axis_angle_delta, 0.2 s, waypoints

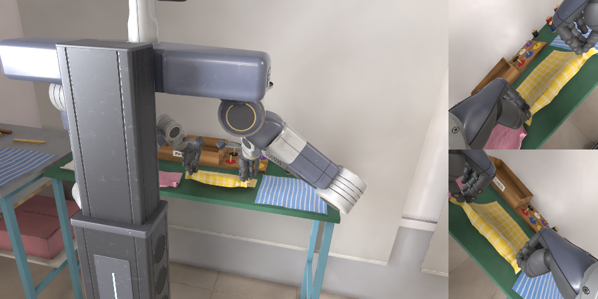R 391 -183 78, 4 0 -100, 97 25 4, 0, tips 15 37 123, 21 44 124, 4 46 125, -13 47 122, -28 49 109. L 395 4 77, 5 0 -100, -96 28 -5, 0, tips 15 -32 124, 19 -46 124, 4 -43 123, -13 -47 121, -28 -49 110. Base. Camera -635 -315 631, 90 18 -40, 21 -98 4

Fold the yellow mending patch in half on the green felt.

right position: 0.0 -0.1 3.0; rotation: -0.01 -1.00 -0.01 1.6; thumb: 0.3 1.2 -0.4; index: -0.2 -0.7 -0.3; middle: 0.0 -0.4 -0.2; ring: 0.0 0.0 0.0; little: 0.0 0.0 0.0
left position: 0.1 0.0 3.1; rotation: 0.23 -0.97 0.00 1.2; thumb: 0.2 -1.7 -0.5; index: 0.1 0.8 -0.3; middle: 0.0 0.1 -0.1; ring: 0.0 0.0 0.0; little: 0.0 0.0 0.0
base: 0.0 0.0 0.0
